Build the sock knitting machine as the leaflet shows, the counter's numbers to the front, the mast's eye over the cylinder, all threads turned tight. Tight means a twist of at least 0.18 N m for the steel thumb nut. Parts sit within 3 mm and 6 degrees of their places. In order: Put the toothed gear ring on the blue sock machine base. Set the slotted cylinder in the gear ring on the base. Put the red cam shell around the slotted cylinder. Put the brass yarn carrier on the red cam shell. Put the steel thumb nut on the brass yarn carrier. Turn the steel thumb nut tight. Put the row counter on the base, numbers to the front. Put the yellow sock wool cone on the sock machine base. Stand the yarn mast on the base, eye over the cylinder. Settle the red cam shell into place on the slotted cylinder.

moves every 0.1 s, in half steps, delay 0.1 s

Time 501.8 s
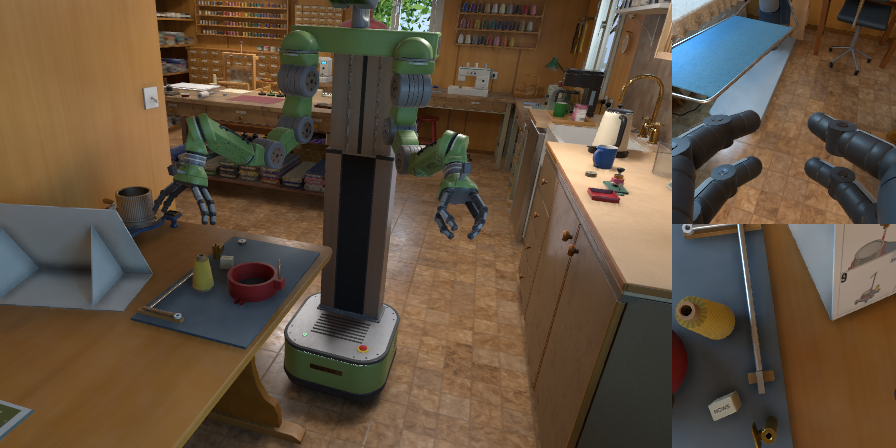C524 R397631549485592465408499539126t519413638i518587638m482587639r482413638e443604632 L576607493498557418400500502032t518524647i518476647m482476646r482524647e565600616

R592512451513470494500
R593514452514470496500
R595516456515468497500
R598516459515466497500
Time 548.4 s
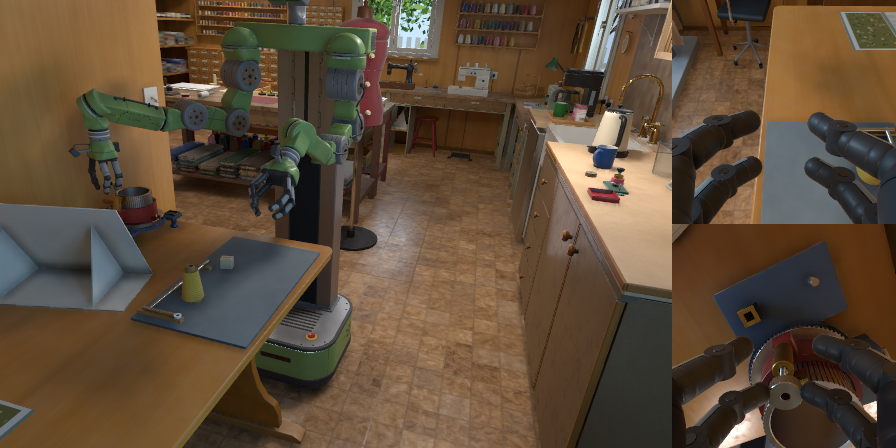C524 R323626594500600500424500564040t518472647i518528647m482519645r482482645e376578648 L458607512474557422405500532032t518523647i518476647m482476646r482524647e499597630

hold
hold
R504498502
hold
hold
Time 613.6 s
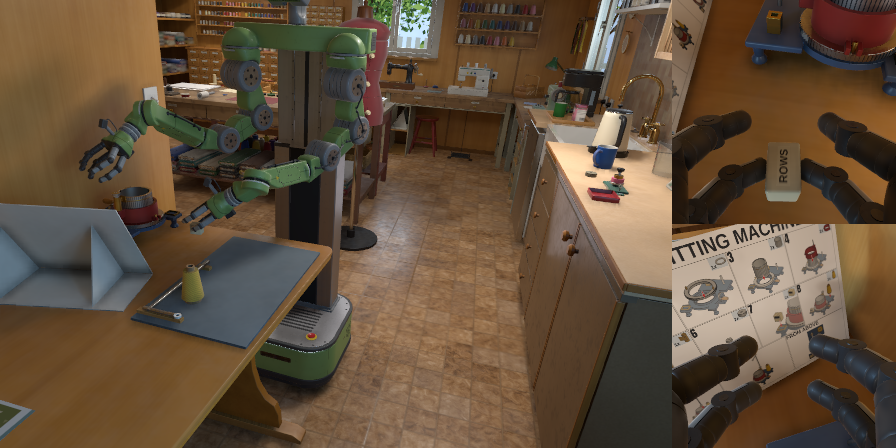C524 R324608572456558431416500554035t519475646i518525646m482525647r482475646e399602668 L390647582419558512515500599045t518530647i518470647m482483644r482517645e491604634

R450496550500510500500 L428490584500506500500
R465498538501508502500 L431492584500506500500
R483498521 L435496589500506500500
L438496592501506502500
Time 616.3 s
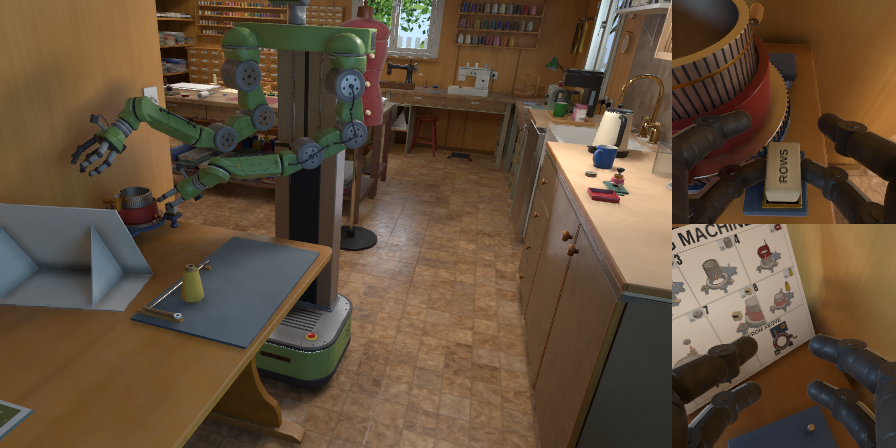C524 R314607582452558434419500559035t519475646i518525646m482525647r482475646e397602671 L356652632421556524529499596045t518530647i518470647m482483644r482517645e477605643

L503508501
hold
L501502502
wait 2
Lm500496499r500504499
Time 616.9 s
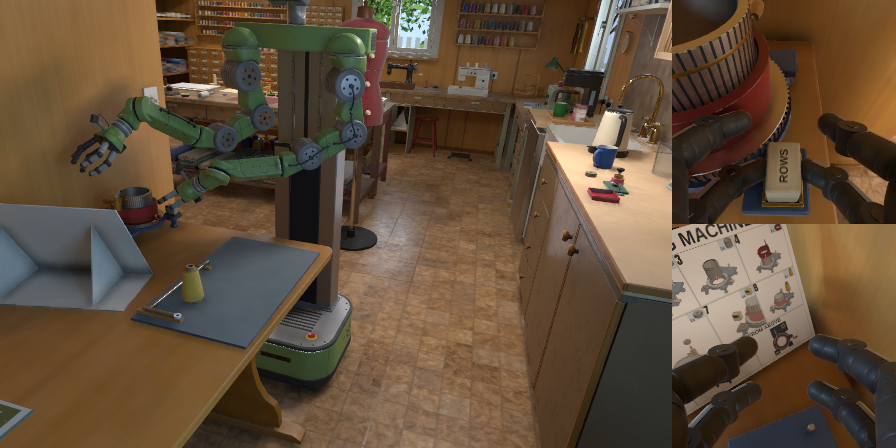C524 R314607582452558434419500559035t519475646i518525646m482525647r482475646e397602671 L356653632421556524529499596045t518530647i518470647m482483644r482517644e477606643

Lm500490499r500511499
L503500501m500490498r500510498
Lm500488500r500513500
Lm500492501r500507501
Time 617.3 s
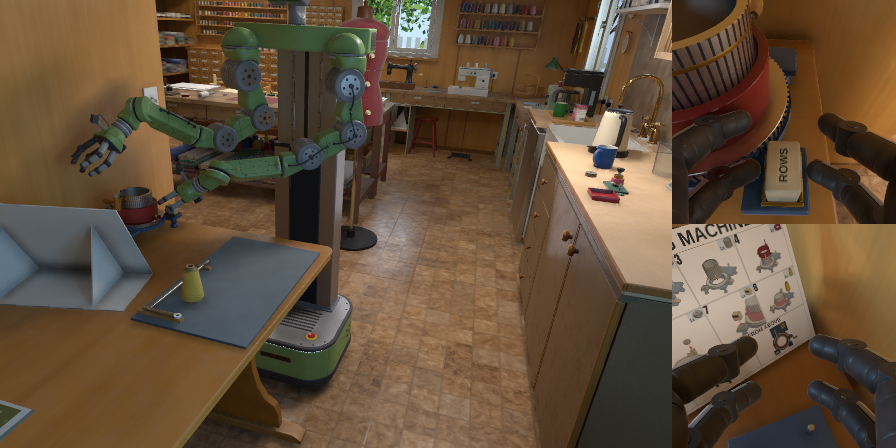C524 R313607582452558434419500559035t519475646i518525646m482525647r482475646e396602671 L356654632421556524529499596045t518530647i518470647m482474643r482526643e477606643

Lm500497502r500503502
Lm500500502r500499502
Lm500502502r500498502
hold
Lm500501501
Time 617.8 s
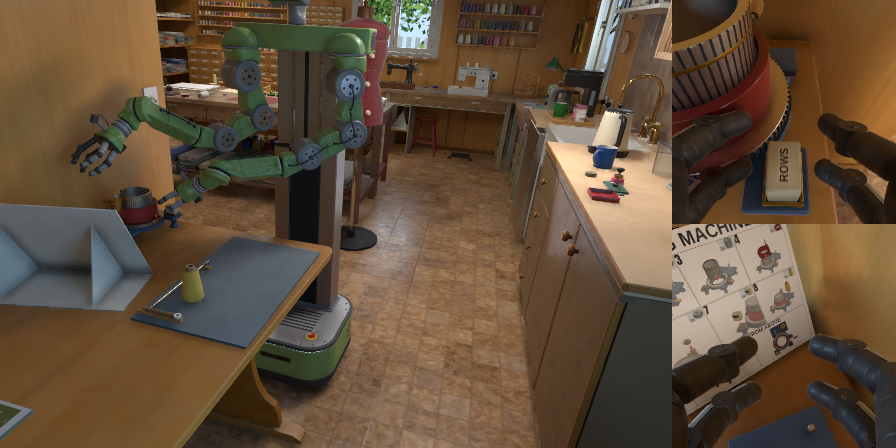C524 R314607582452558434419500559035t519475646i518525646m482525647r482475646e397602671 L356654632421556524529499596045t518530647i518470647m482470645r482530646e477606643

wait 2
L501486502
L501474502
L501460502
L501454502
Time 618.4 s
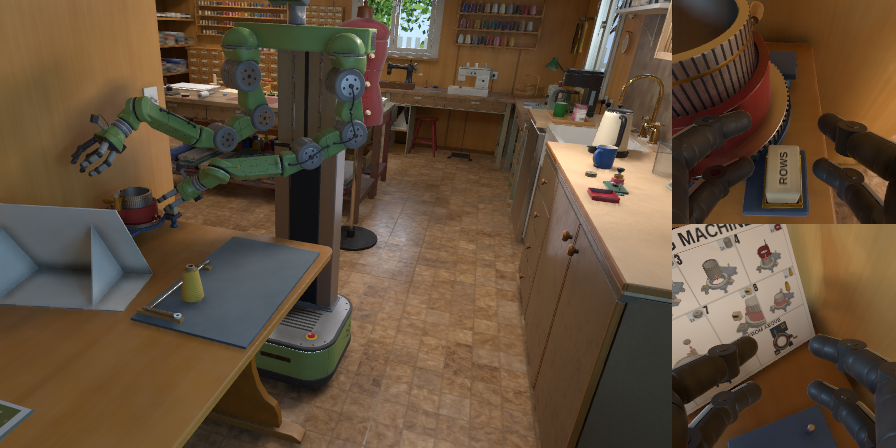C524 R314607582452558434419500559035t519475646i518525646m482525647r482475646e397602671 L356651632421556524529499596045t518530647i518470647m482470646r482530646e477605643

L503456501
L503464501
L503478501
L501490502501500502500
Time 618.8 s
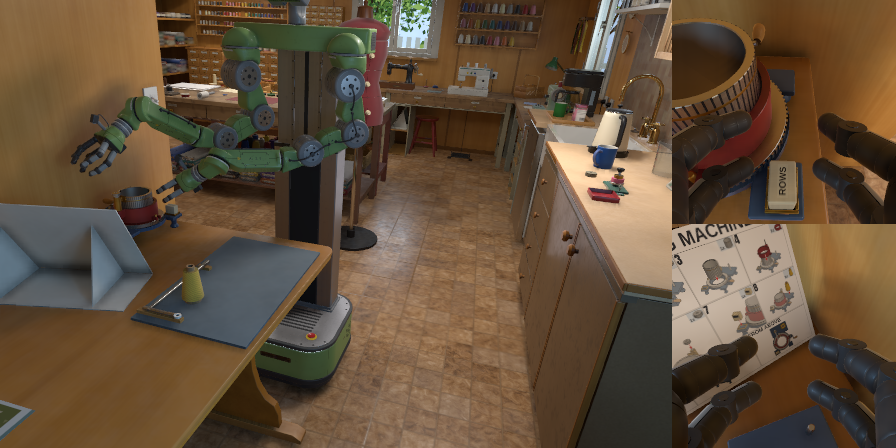C524 R314607582452558434419500559035t519475646i518525646m482525647r482475646e397602671 L356643632421556524529499596045t518530647i518470647m482470646r482530646e478603644

hold
hold
Rr500499500
Rt500493502i500507502m500507502r500493502
Rt500478504i500523504m500523504r500477504
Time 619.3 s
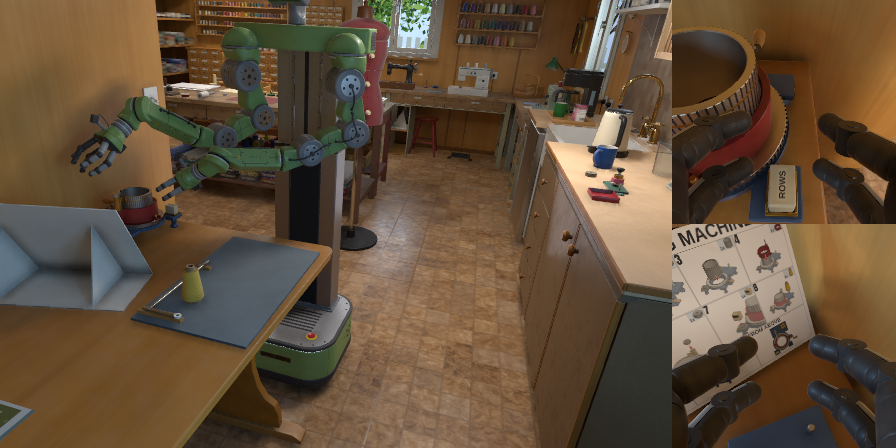C524 R314607582452558434419500559035t519475646i518525646m482525647r482475646e397602671 L356642632421556525529499596045t518530647i518470647m482470646r482530646e478603644

Rt500463503i500538502m500539502r500462502
Rt500461498i500540498m500541498r500459498
Ri500528496
Rt500486497
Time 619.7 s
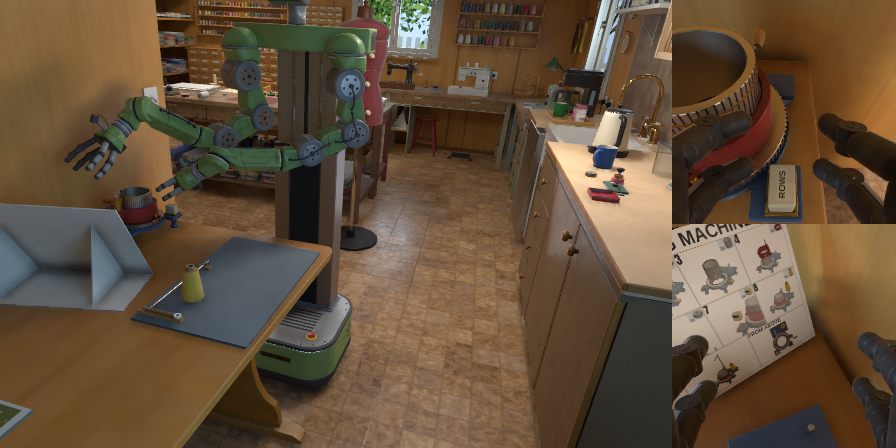C524 R314607582452558434419500559115t519434649i518565649m482566649r482435649e397602671 L356642632421556525529499596045t518530647i518470647m482470646r482530646e478603644

Rm500505498
hold
hold
R523504480502498499500t500504500i500497500m500498500r500502500 L514494471500494500500
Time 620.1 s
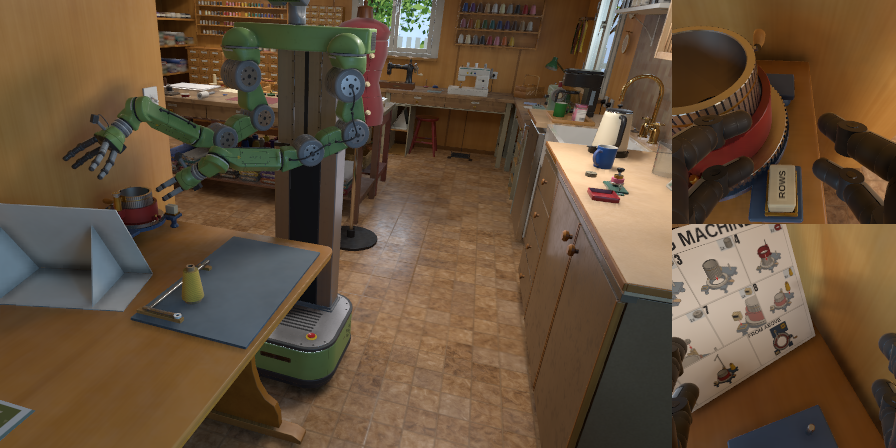C524 R314607582452558434419500559126t519425647i518573647m482574647r482427647e397602671 L356642632421556525529499596045t518530647i518470647m482470646r482530646e478603644

R540508456503494498500t500509500i500492500m500492500r500508500e502502484 L526490442500486500500
R558510435505490497500t500512500i500488500m500488500r500511500e501500476 L538484417498480501500
R568510426505488497500t500510499i500489499m500489499r500510499e501498468 L545480405498478501500
R576508423505488497500t500508499i500489499m500489499r500510499 L549480400500476500500
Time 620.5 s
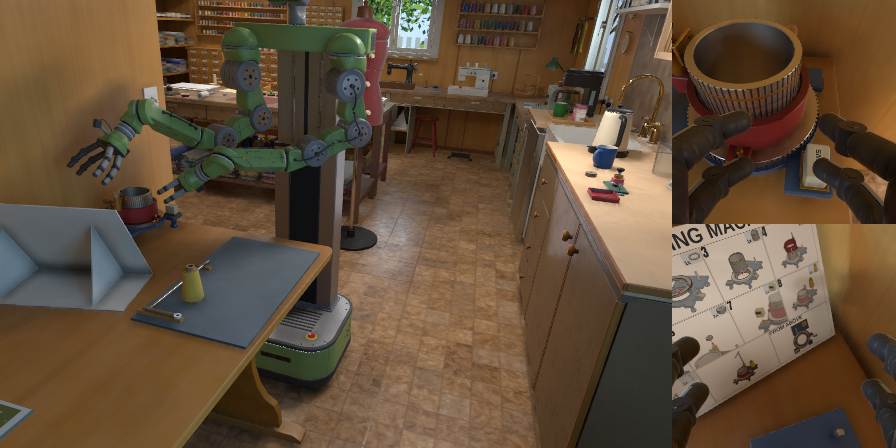C524 R322609572456560434417500555111t519436647i518563647m482564647r482436647e397602668 L361640619418555516519500598045t518530647i518470647m482470646r482530646e481603643

R577508425505488497500t500506500i500489500m500488500r500511500 L551480403500476500500
R577502427505490497500t500505500i500487500m500487500r500512500 L552480405499478498500
R579500428505490497500t500506500i500488500m500487500r500512500 L555478406499478498500
R582500428507488496500t500507500i500495500m500495500r500505500 L559478405500478500500
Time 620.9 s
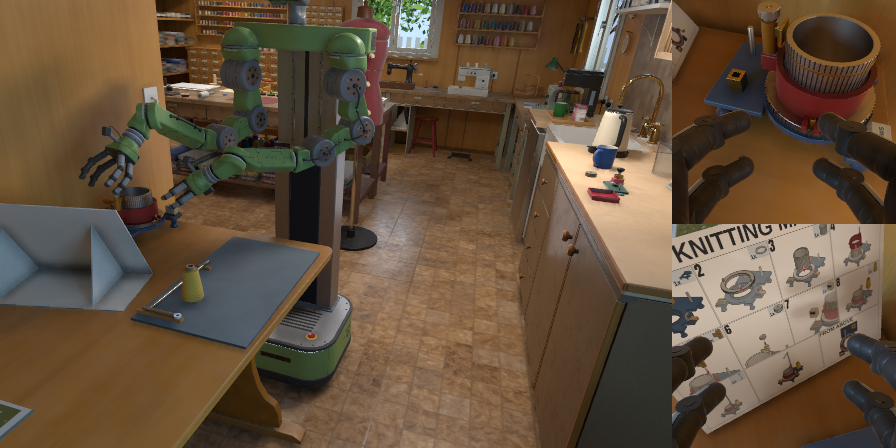C524 R338611556462564433413500549089t519444647i518549646m482549646r482450647e398600661 L372636598417556503503499600045t518530647i518470647m482470646r482530646e487602641

R583502430507488496500t500508500i500496500m500496500r500505500 L564480409500478500500
R585500433505488497500t500509500 L565476411497478499500
R587500435505488497500t500501500i500492500m500492500r500508500 L568478414499478498500
R589500438505488497500t500513499i500474496m500474496r500526496 L569476416500478500500
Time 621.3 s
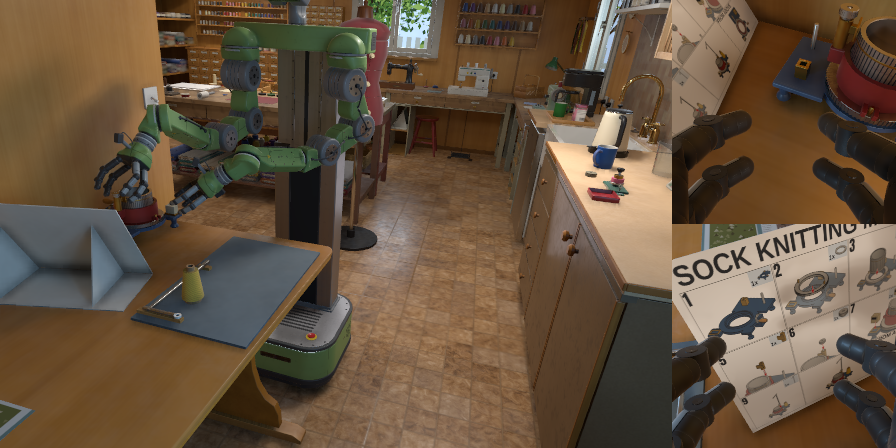C524 R355612542469568433409500542074t519454647i518544646m482544646r482456647e400597652 L385632579418556490488500599045t518530647i518470647m482470646r482530646e491601639

R588502441505488497500t500501500i500501500m500500501r500501500 L573478418500476500500
R589504443505488497500t500502500i500507501m500507501r500494501 L575476421499476498500
R590506445506488498500t500497500r500487501 L577478425499478498500
R593510448508486497500i500506500e514486474 L581476427499478498500e514504493
